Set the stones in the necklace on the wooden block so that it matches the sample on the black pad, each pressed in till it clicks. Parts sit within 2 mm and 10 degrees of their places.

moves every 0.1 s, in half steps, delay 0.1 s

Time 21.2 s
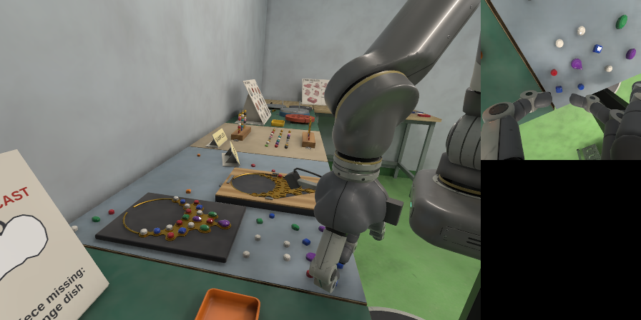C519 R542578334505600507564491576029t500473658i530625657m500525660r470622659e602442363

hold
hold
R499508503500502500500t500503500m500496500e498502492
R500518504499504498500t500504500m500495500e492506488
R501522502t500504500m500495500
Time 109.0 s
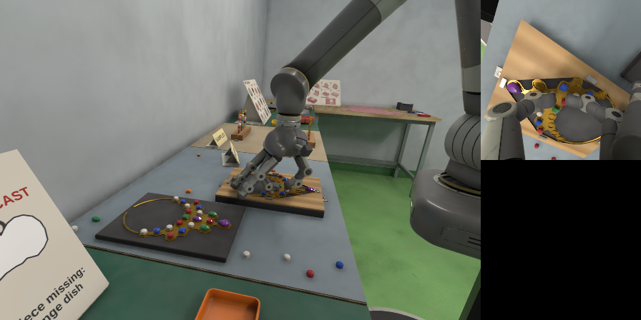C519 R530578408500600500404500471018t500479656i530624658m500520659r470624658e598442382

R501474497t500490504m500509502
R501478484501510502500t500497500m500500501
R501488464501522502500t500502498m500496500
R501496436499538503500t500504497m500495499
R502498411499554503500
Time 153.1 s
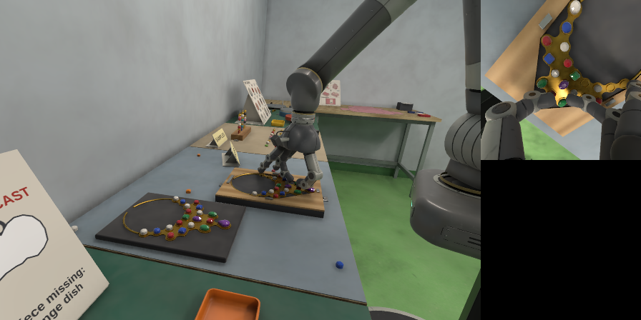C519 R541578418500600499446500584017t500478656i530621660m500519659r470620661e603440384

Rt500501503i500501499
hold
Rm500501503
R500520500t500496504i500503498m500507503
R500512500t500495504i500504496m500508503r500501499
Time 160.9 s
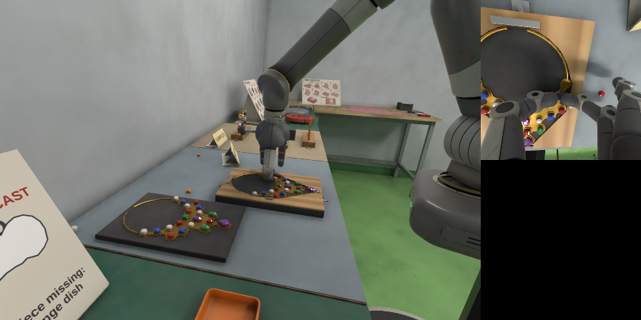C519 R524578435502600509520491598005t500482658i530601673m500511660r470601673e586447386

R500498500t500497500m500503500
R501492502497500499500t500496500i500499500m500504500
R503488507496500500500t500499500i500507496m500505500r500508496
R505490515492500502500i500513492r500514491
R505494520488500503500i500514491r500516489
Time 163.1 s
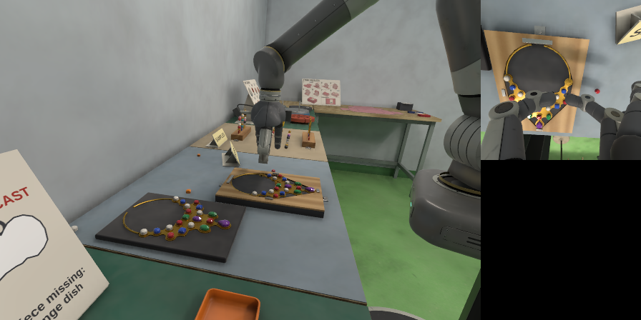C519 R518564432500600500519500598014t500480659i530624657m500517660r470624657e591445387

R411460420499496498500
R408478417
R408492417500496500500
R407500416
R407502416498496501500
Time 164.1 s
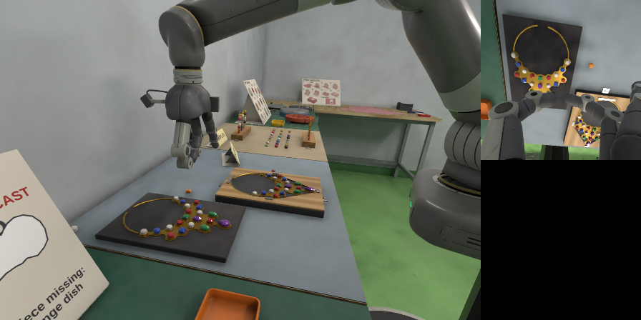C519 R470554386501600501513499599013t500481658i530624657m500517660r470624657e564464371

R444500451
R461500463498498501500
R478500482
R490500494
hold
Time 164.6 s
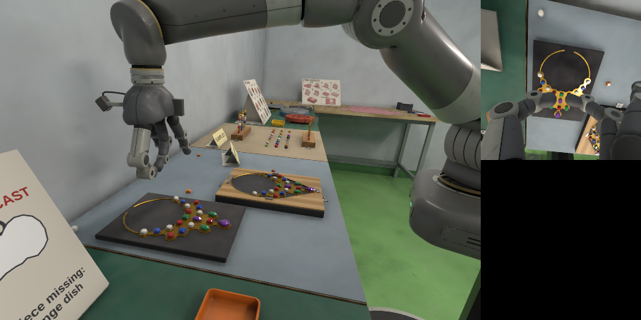C519 R456554373501600500511500599013t500481658i530624657m500517660r470624657e554477368

hold
hold
Rt500504502i500496504m500499502r500496504
Rt500520508i500472520m500499512r500471521
Rt500541509i500430533m500500523r500430533
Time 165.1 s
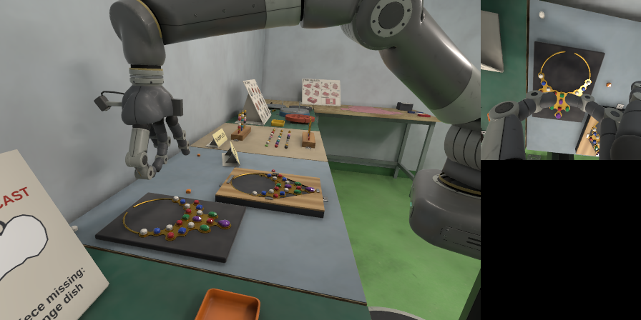C519 R456554373501600500511500599009t500485661i530618663m500518664r470618663e554477368

Rt500557500i500405528m500500525r500404528
Rt500553490i500416513m500493515r500416513
Ri500447501r500447501
Rt500524485m500479499
Rt500510492i500490498m500484499r500491498
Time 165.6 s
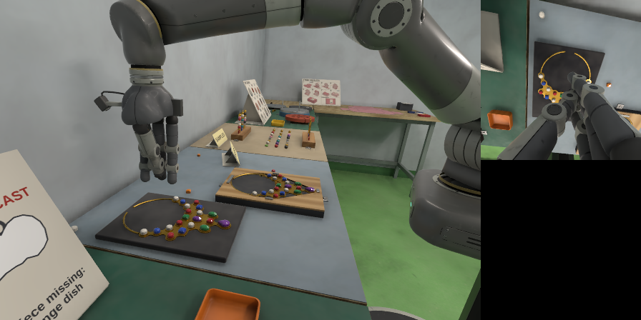C519 R456554373501600500511500599000t500526673i530516690m500541692r470516690e554477368

Rt500505493i500488490m500468489r500491490
Rt500488501i500494471m500468471r500494470
Rt500480500i500503451m500476450r500499452
Rt500478502i500511458m500483452r500511455
Rt500479504m500481457
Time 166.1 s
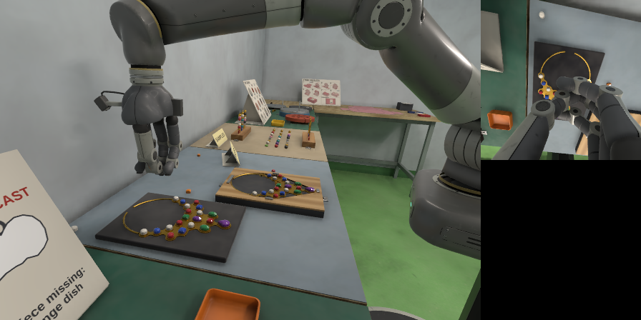C519 R456554373501600500511500599000t500521666i530504650m500537672r470502650e554477368

Rt500489502i500507493m500487473
Rt500491502i500504496m500499492r500504497
Rt500495502i500502496m500500497
R496500502m500499498
R490504502t500498502m500498498
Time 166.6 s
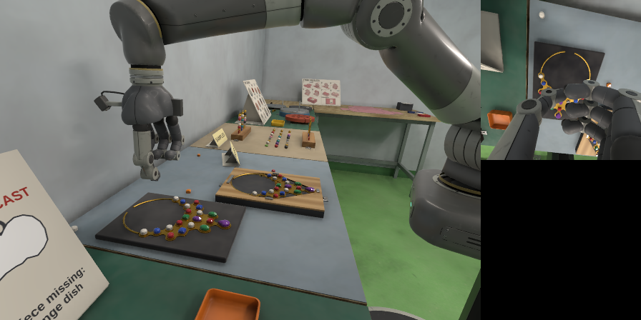C519 R456554373501600500511500599000t500499674i530514633m500518634r470514632e554477368

R478510504502500504500t500500501
R464514504502500508500t500500501
R455518503505500515500t500501501
R447524505509500529500m500499500
R450524502512498539500e528466465
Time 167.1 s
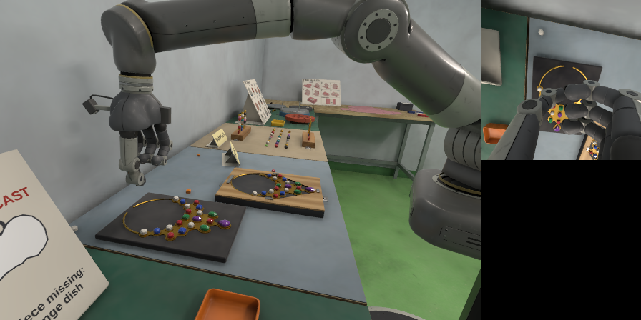C519 R446558374492600503511498599000t500499676i530514633m500516633r470514632e550482368

R454522497513498542500t500501500m500499499e537462447
R459524497514498544500t500501500m500499499e539468437
R463526496515496546500e537476434
R467524496515496546500e534486435
R471522494514498540500
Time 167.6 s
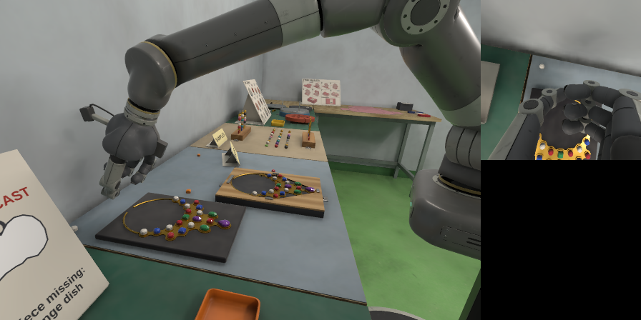C519 R433566373455588513510490599000t500500676i530514633m500515632r470514632e558476356

R473522495511498532500
R474522492506498522500
R480520490502500510500
R484516490502500504500
R488512493
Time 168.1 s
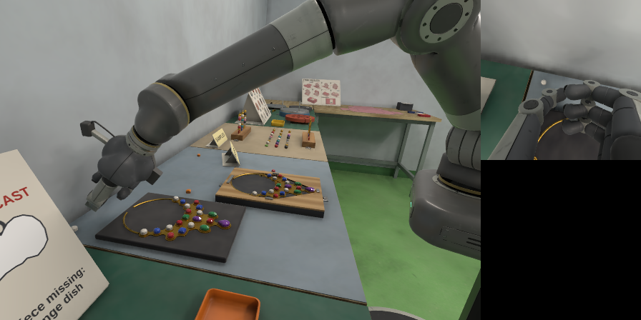C519 R426572370438576518511486598000t500500676i530514633m500515632r470514632e559480347

R494508496
R496504497
hold
hold
R493500490
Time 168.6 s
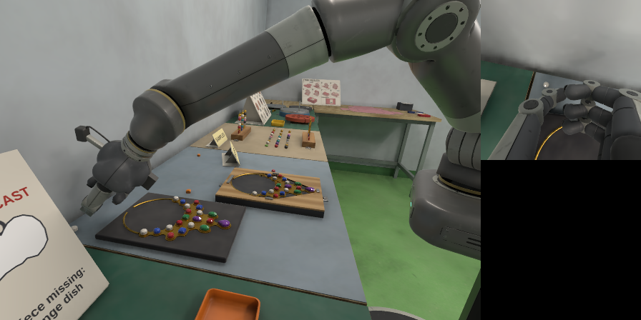C519 R425573370438576518511486598000t500500676i530514633m500515632r470514632e558481346

R483500479
R476504472
R474508468
R478510473
R484512481
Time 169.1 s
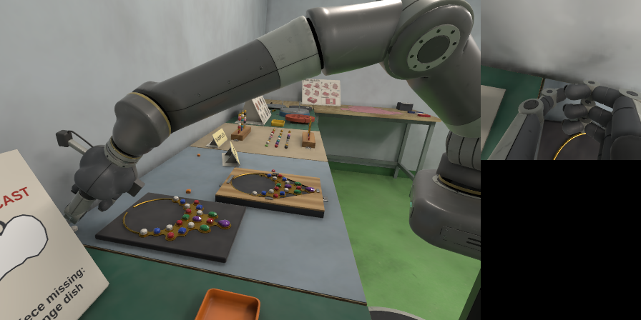C519 R419575362438576518511486598000t500500676i530514633m500515632r470514632e555489343

R491510491
R496508497
R499506498
R500510500
R500512500
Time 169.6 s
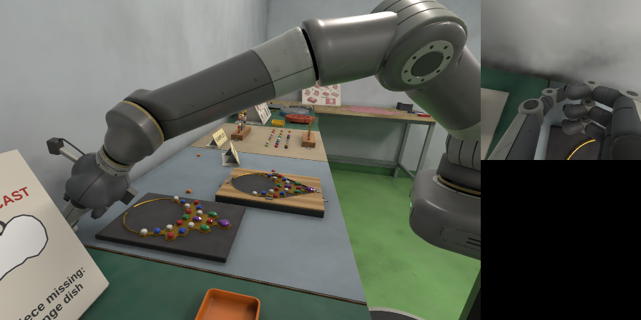C519 R418577361437576518511486598000t500500676i530514633m500515632r470514632e554491343

R501510502
hold
hold
Rt500499501
hold
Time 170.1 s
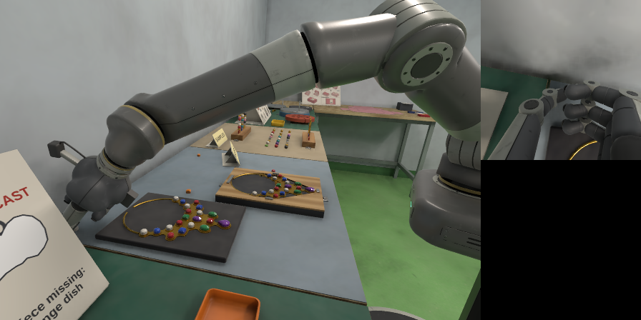C519 R417578361437576518510486598000t500501675i530514633m500515632r470514632e554492342

hold
R501508502t500498502
R504508505
R506508508t500497502
R510510511
R511510515
R515510517t500497502
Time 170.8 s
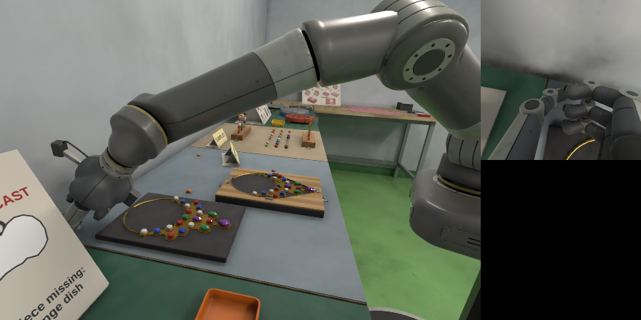C519 R419578362437575518510486598000t500501676i530514633m500515632r470514632e554490343

R516510519t500497502
R518510520
R518512520t500497501
R517512523499502498500
R517512523
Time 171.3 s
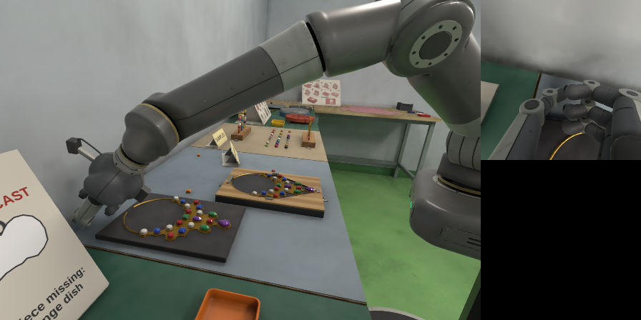C519 R422577367436575517510486598000t500500676i530514633m500515632r470514632e556485345

R517512521
R518512520
R519512522
R517510523
R515510522t500499501
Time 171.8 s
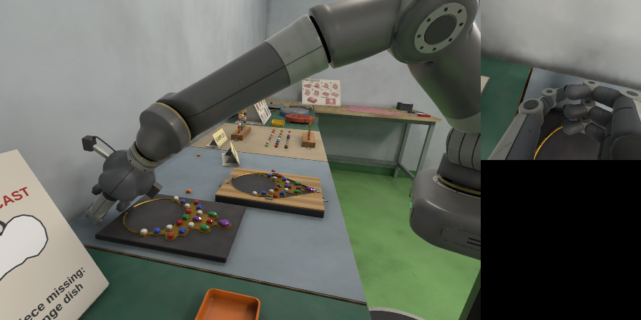C519 R427577372436575518511486598000t500499676i530514633m500515632r470514632e558481347

R513512518
R513512514
R509510509
R505510506
hold
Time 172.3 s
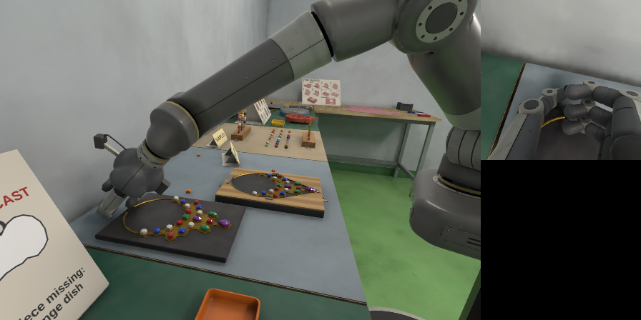C519 R429578375437575518511486598000t500500676i530514633m500515632r470514632e559479349

hold
hold
R504500503
R504492503
R501488502
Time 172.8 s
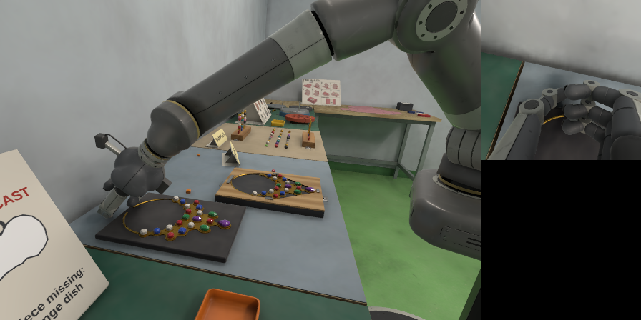C519 R430577376437576518511486598000t500499677i530514633m500515632r470514632e559478349

R500484500t500500499
R504472498t500501499
R510458498498500496500
R517448499494502483500
R520448500490504469500
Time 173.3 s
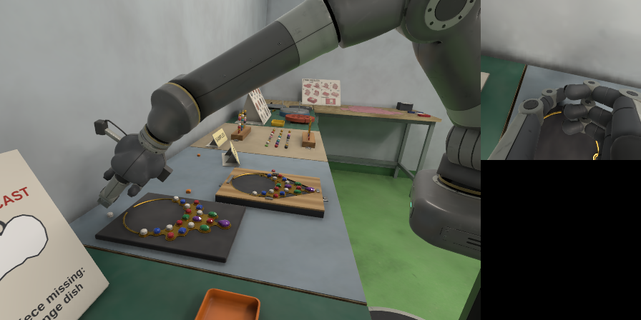C519 R432568375442579517511487599000t500499676i530514633m500515632r470514632e562474350

R522456499488504461500e484500541
R526466499487504459500e472508558
R529470500485504459500e467520562
R535474499485502459500e462530560
R539478497487502458500e462540560
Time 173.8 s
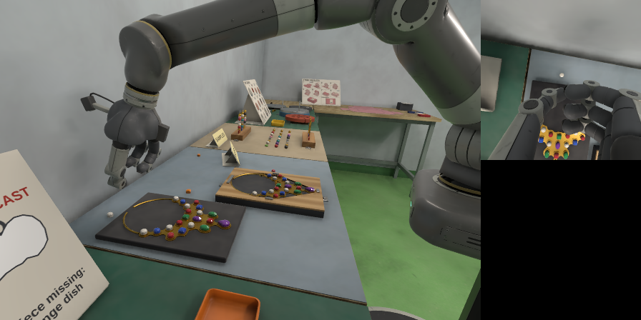C519 R440559374475596508511495599000t500499676i530514633m500515632r470514632e555476363

R547480497487502462500e468534548
R558482497489500468500
R558486492491500476500
R543492493496500486500
R528498498
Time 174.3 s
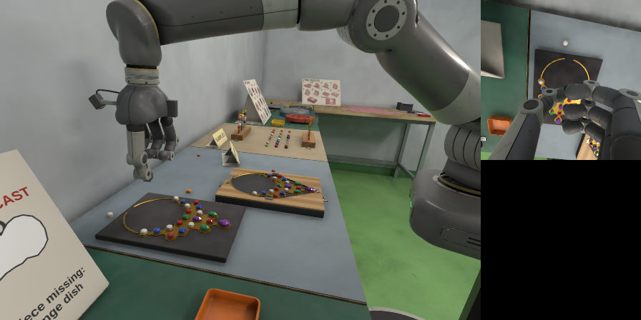C519 R453554373498600501511500599000t500500676i530514633m500515632r470514632e553478369

R513500500498500496500
R503500501
hold
hold
hold
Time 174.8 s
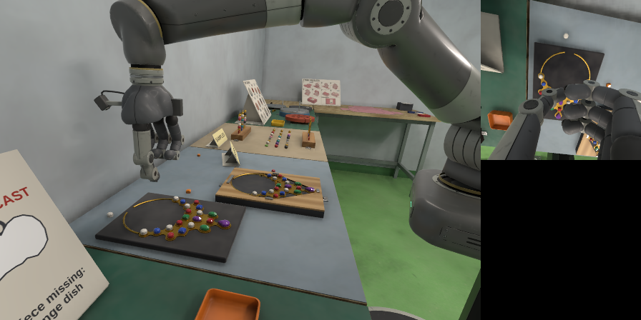C519 R456554373500600500511500599000t500500676i530514633m500515632r470514632e554477369

hold
Rt500489505i500507513m500503512r500506513
Rt500461510i500536538m500521535r500536538
Rt500434507i500579538m500553545r500576540
Rt500424497i500592515m500564532r500589517
Rt500444493i500572490m500554511r500569492
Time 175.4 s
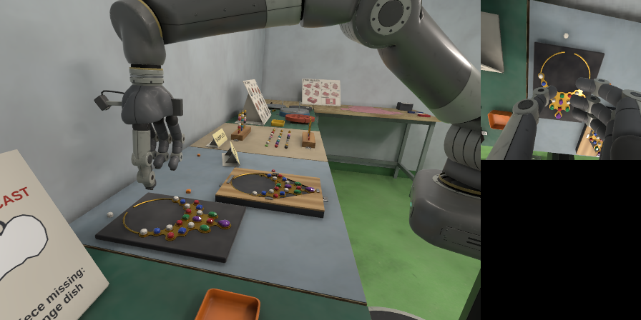C519 R456554373500600500511500599069t500457686i530567676m500549675r470566676e554477369

Rt500462490i500536484r500537484
Rm500512498r500516490
Rt500491496i500508494r500508494
Rt500500499m500497500r500506495
Rt500511499m500488500
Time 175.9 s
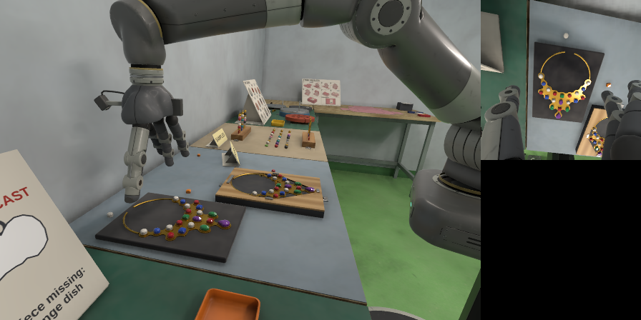C519 R456554373500600500511500599152t500408676i530623658m500591678r470621660e554477369

Rm500488500
R500500500502498499500t500510499m500489499
Rt500508499m500489499
R500500500503498501500t500507500m500489500
R502500499503498501500t500507500m500488500
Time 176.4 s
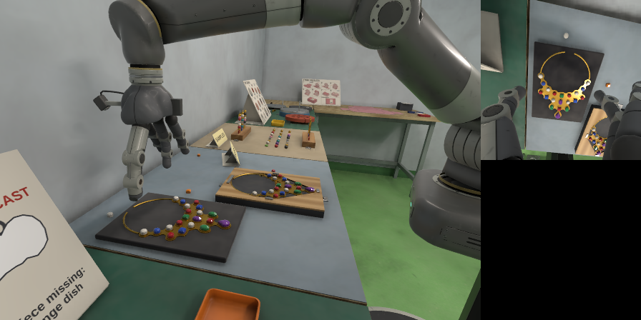C519 R456554373501600501510499599129t500422676i530625657m500574678r470624657e554477369

R502500499504496500500t500507500m500487500r500501500
Rt500507500m500488500
R500498500502496499500t500508499m500488500
R500498500504496498500t500508500m500488500
R500500500504498500500t500509499m500488495
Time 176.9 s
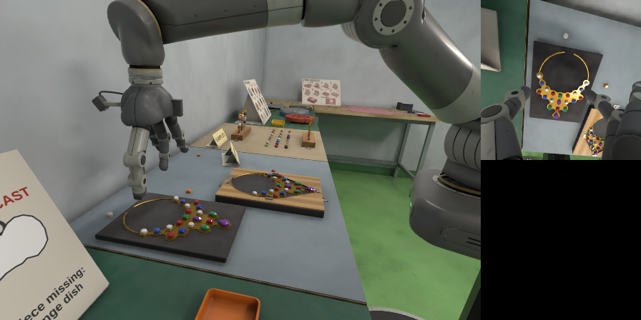C519 R456554373500600504507496600097t500433676i530625657m500554678r470625657e554477368

R499502498504498500500t500509500m500488490
R500500500503496501500t500510500m500487483
R500502500502496499500t500510500m500488487
R502514499502498499500t500510500m500489492
R500532500504498500500t500511494m500490498
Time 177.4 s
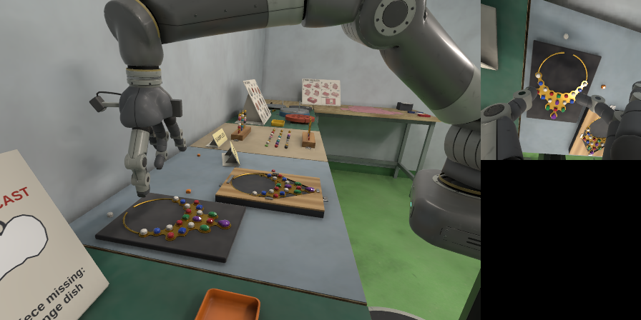C519 R456554373500600507504493600067t500444676i530625657m500534662r470625657e554477367

R501542502t500512489m500494500
R500546500t500512485m500496500
R500540500500498500500t500513487
R500530500t500510492
R502516499t500507496
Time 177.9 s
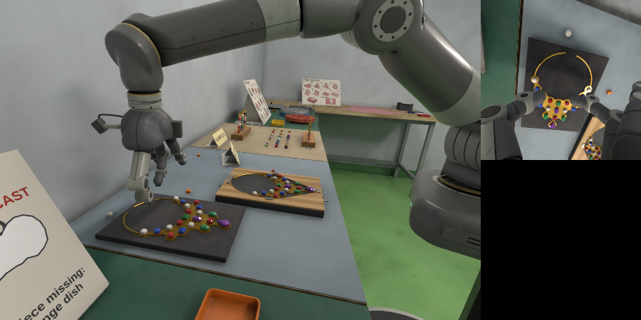C519 R456565373501600509502491600038t500463662i530625657m500525660r470625657e553479366

Rt500505499
Rt500505501
Rt500504501
R498500501
R495500503500500504500
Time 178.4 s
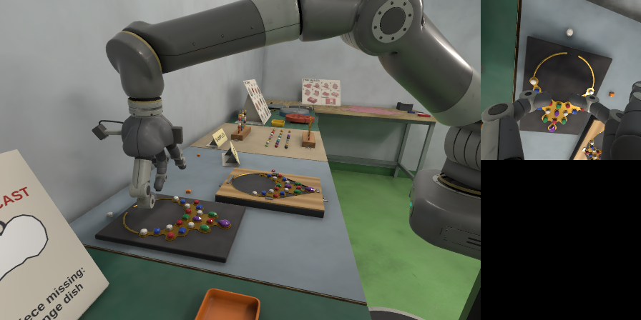C519 R456567373500600509502491600029t500472658i530625657m500525660r470625657e553480365

R488500503502500508500
R476498505501498515500
R462500509501498522500
R455500512502498528500
R451500512501498530500
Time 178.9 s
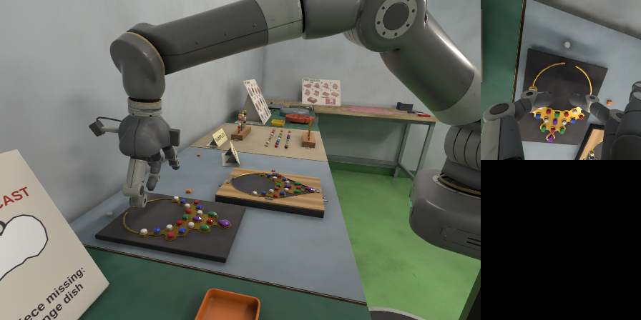C519 R449567374487599509502491600028t500473658i530625657m500525660r470625657e554477366

R450500510502498532500
R448500511502496532500
R449504509502496532500
R451512512502498532500
R458526509502498528500
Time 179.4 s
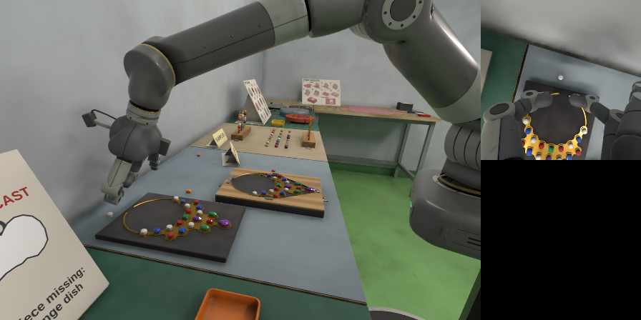C519 R435568377462592510502490600028t500473658i530625657m500525660r470625657e556475366

R468534506501498522500
R480534505501500515500
R491528504
R499518503
hold
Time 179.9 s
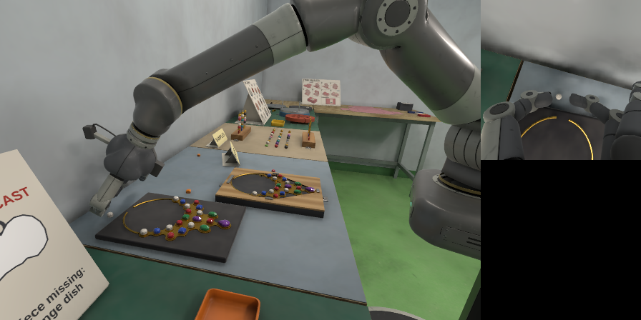C519 R427576378448585510503490599028t500473658i530625657m500525660r470625657e554478366

hold
hold
R500514500501498502500t500502500m500496500
R501526502t500504500m500495500
R503528501m500495500
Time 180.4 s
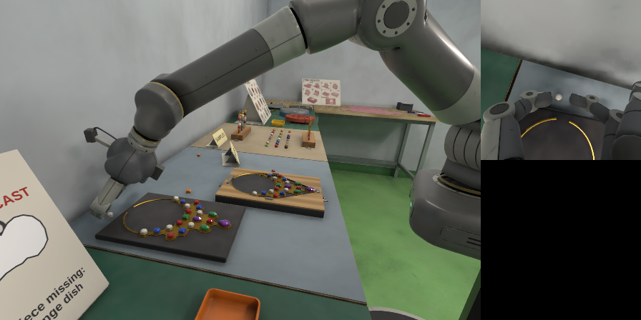C519 R427579378447584510502490599026t500474658i530625657m500523660r470625657e553479366

R501520502t500504500m500495500
R500514500t500504500m500495500
R500510500m500495500
Rt500504499m500495500
Rt500504499m500495500
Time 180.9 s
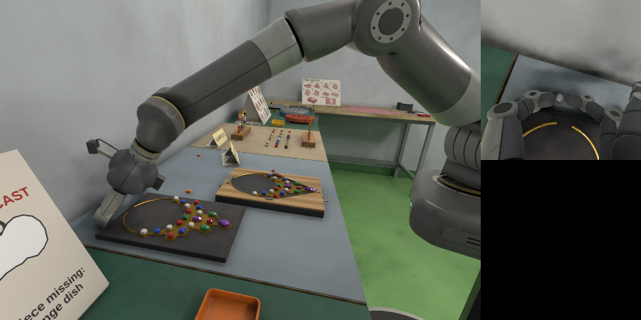C519 R427583378447584510502490599013t500479659i530625657m500516660r470625657e552480366

Rt500504500m500495500
Rt500504500m500495500
Rt500505500m500495500
Rt500501499m500499499
R501500502t500502498i500497502m500495497r500498502
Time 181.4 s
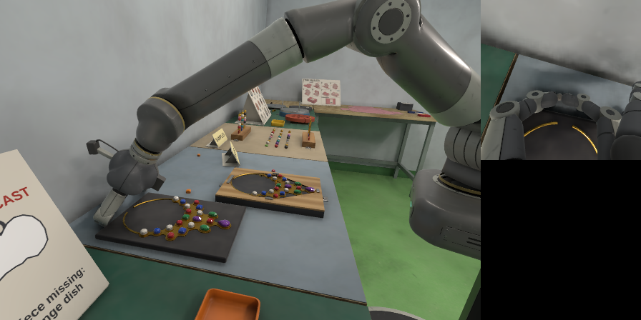C519 R427583378447584510502490599005t500482659i530625657m500511661r470625657e552480366

R504490505t500503497i500493506m500494495r500494505
R509476509499500498500i500493506m500493496r500492507
R525462526500500491500t500504498i500492506r500492506
R545458548499500485500t500503498i500492506m500495498r500492506
R564464569498502477500i500493505m500496498r500496503
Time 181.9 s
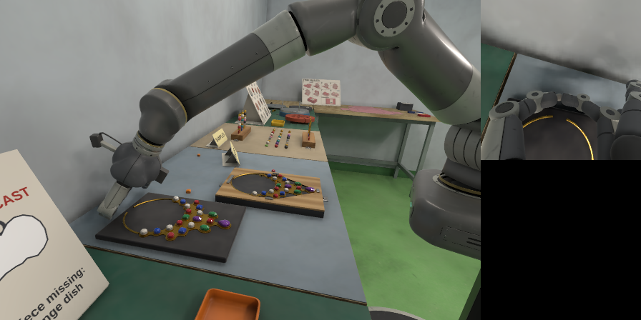C519 R431577383451586510502489599005t500482659i530616664m500511660r470616664e556474370

R579472587498502472500i500493504m500495498r500495503
R586484592497502470500t500504498i500495503
R589494595498504468500i500495503m500494497r500496502
R589498595497504466500i500495503r500494504
R588502593498502468500i500495503r500493504
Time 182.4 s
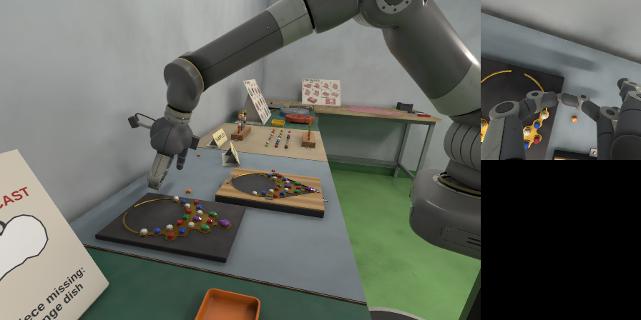C519 R454573407474596510502490600005t500482659i530607670m500511661r470609669e560467382

R582508590497502470500i500495503r500493504
R572516579498502472500
R553528557499502478500
R533538533500502487500
R517538516
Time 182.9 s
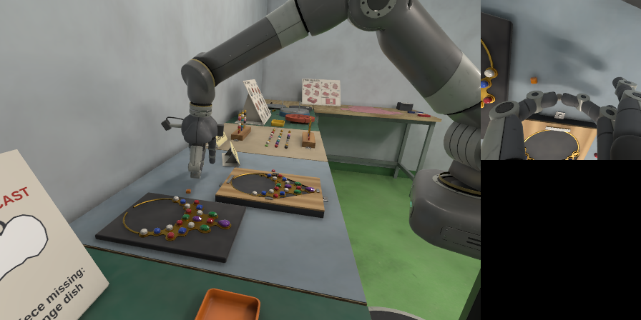C519 R472576426496600508502492600005t500482659i530601673m500511661r470602673e560468389

R504528505501500497500t500503498i500503498m500496497r500502499
R500514500i500505497r500505497
R500504500i500506496r500506497
Ri500506497r500506497
hold
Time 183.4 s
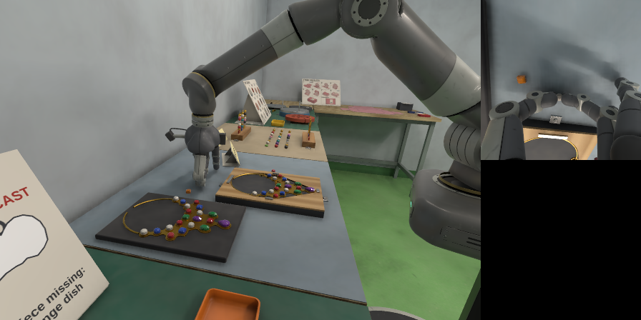C519 R474582429499600509502491600005t500482658i530605671m500511660r470606671e558471390

Rt500502499i500502499m500496498r500501499
R500500500t500501500i500498501m500499500r500499501
Rt500499500i500497501m500501500r500498501
R500492500500506500500t500498500m500502500
R502484499499512498500t500496500m500504500
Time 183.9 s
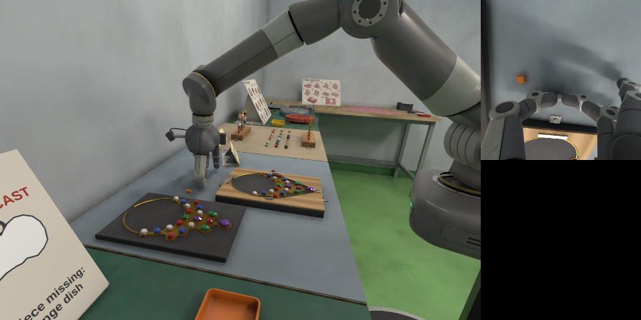C519 R474582429499600509504491600006t500482659i530606670m500511660r470607670e558471390

R504480498499520498500t500490500i500507495m500512500r500507495
R504482500500524500500t500492500i500511493m500512500r500512491
R504488500500526500500t500495500i500511492r500514490
R504496500499524498500i500509494r500511492
R502500499499514498500i500508494r500506495
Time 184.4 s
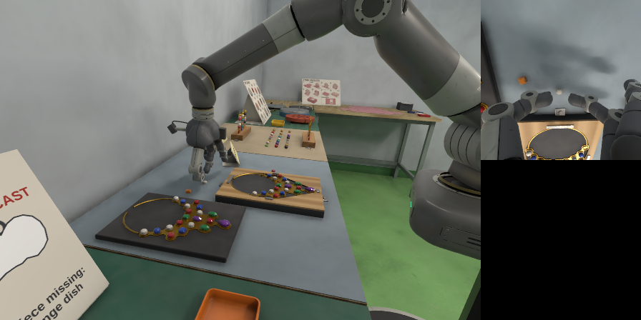C519 R475578429501600509523491597027t500474658i530617663m500524660r470620661e558470388

R500500500500506500500r500502498
Ri500503497r500502498
Ri500502498r500504496
Rt500500499
hold
R500502500500498500500t500505500m500495500r500503497
R502510499500488500500t500505500
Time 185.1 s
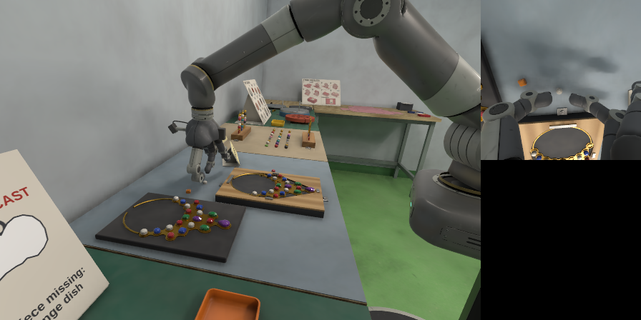C519 R475578428502600508528491596028t500473658i530624657m500524661r470621660e558471388

R504520500500480500500m500494499
R503522501500486500500t500504500m500494500
R500520500m500495500
R500514500t500503500m500495500
R500508500t500504500m500495500
